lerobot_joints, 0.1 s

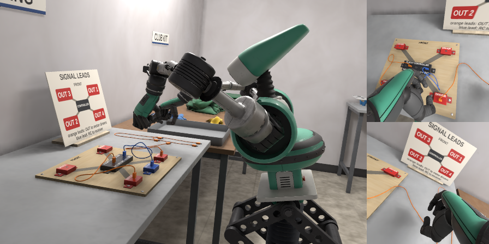R joints 144 71 -119 128 -106 63 -111, 509 -201 95, 5 18 -98, 100 -8 4, 7, tips 18 31 105, 18 62 106, 6 43 73, -10 40 65, -21 39 58. L joints 145 40 -112 109 111 -76 109, 482 57 141, -23 -49 -84, -69 -53 50, 12, tips 17 -28 106, 17 -66 108, 6 -44 74, -10 -40 66, -21 -39 60. Torso joints 159. Base. Camera 46 1324 419, 24 -95 -19, -96 -26 8
{"right_j1.pos": 144.1, "right_j2.pos": 71.4, "right_j3.pos": -119.1, "right_j4.pos": 128.3, "right_j5.pos": -105.8, "right_j6.pos": 62.9, "right_j7.pos": -110.5, "right_grip.pos": 7, "right_thumb_x.pos": 17.6, "right_thumb_y.pos": 30.6, "right_thumb_z.pos": 104.7, "right_index_x.pos": 18.3, "right_index_y.pos": 61.7, "right_index_z.pos": 105.6, "right_middle_x.pos": 6.4, "right_middle_y.pos": 43.4, "right_middle_z.pos": 72.7, "right_ring_x.pos": -10.1, "right_ring_y.pos": 40.2, "right_ring_z.pos": 64.9, "right_little_x.pos": -21.2, "right_little_y.pos": 39.4, "right_little_z.pos": 58.2, "left_j1.pos": 145.2, "left_j2.pos": 39.6, "left_j3.pos": -112.2, "left_j4.pos": 108.7, "left_j5.pos": 111.2, "left_j6.pos": -76.4, "left_j7.pos": 109.0, "left_grip.pos": 12, "left_thumb_x.pos": 17.3, "left_thumb_y.pos": -28.0, "left_thumb_z.pos": 106.2, "left_index_x.pos": 17.4, "left_index_y.pos": -66.0, "left_index_z.pos": 107.7, "left_middle_x.pos": 6.4, "left_middle_y.pos": -43.9, "left_middle_z.pos": 74.5, "left_ring_x.pos": -9.7, "left_ring_y.pos": -39.8, "left_ring_z.pos": 66.4, "left_little_x.pos": -21.4, "left_little_y.pos": -38.8, "left_little_z.pos": 59.9, "t1.pos": 158.6, "forward.pos": 0.0, "left.pos": 0.0, "turn_left.pos": 0.0}

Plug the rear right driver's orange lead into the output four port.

{"right_j1.pos": 144.1, "right_j2.pos": 72.3, "right_j3.pos": -119.9, "right_j4.pos": 129.5, "right_j5.pos": -109.8, "right_j6.pos": 70.0, "right_j7.pos": -104.1, "right_grip.pos": 10, "right_thumb_x.pos": 17.6, "right_thumb_y.pos": 27.6, "right_thumb_z.pos": 106.7, "right_index_x.pos": 17.3, "right_index_y.pos": 66.7, "right_index_z.pos": 107.6, "right_middle_x.pos": 6.4, "right_middle_y.pos": 43.4, "right_middle_z.pos": 74.7, "right_ring_x.pos": -10.1, "right_ring_y.pos": 40.2, "right_ring_z.pos": 65.9, "right_little_x.pos": -21.2, "right_little_y.pos": 39.4, "right_little_z.pos": 59.2, "left_j1.pos": 143.6, "left_j2.pos": 39.5, "left_j3.pos": -111.4, "left_j4.pos": 103.3, "left_j5.pos": 116.4, "left_j6.pos": -79.0, "left_j7.pos": 110.9, "left_grip.pos": 13, "left_thumb_x.pos": 17.3, "left_thumb_y.pos": -27.5, "left_thumb_z.pos": 106.5, "left_index_x.pos": 17.4, "left_index_y.pos": -65.8, "left_index_z.pos": 108.3, "left_middle_x.pos": 6.5, "left_middle_y.pos": -44.0, "left_middle_z.pos": 75.1, "left_ring_x.pos": -9.7, "left_ring_y.pos": -39.8, "left_ring_z.pos": 66.4, "left_little_x.pos": -21.2, "left_little_y.pos": -38.7, "left_little_z.pos": 59.9, "t1.pos": 158.6, "forward.pos": 0.0, "left.pos": 0.0, "turn_left.pos": 0.0}
